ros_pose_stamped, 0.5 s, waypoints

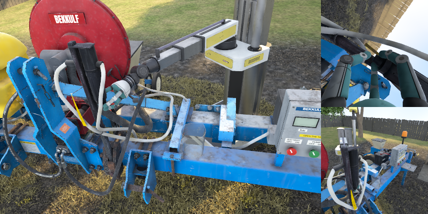R 1001 234 323, 92 31 -24, 23 7 97, 25, tips 0 -18 147, 18 10 147, -19 10 148. Camera 1194 1147 925, -38 -72 -58, -85 52 -9
pose: {position: {x: 1.0010, y: 0.2340, z: 0.3231}, orientation: {x: 0.462, y: 0.638, z: 0.501, w: 0.359}}
gripper: {position: 0.0246}
thumb: {thumb_x: 0.0000, thumb_y: -0.0184, thumb_z: 0.1468}
index: {index_x: 0.0182, index_y: 0.0102, index_z: 0.1469}
middle: {middle_x: -0.0189, middle_y: 0.0104, middle_z: 0.1477}

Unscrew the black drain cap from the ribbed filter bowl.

pose: {position: {x: 1.0003, y: 0.2366, z: 0.3219}, orientation: {x: 0.505, y: 0.604, z: 0.474, w: 0.394}}
gripper: {position: 0.0004}
thumb: {thumb_x: 0.0000, thumb_y: -0.0033, thumb_z: 0.1391}
index: {index_x: -0.0014, index_y: -0.0010, index_z: 0.1348}
middle: {middle_x: 0.0028, middle_y: -0.0019, middle_z: 0.1347}
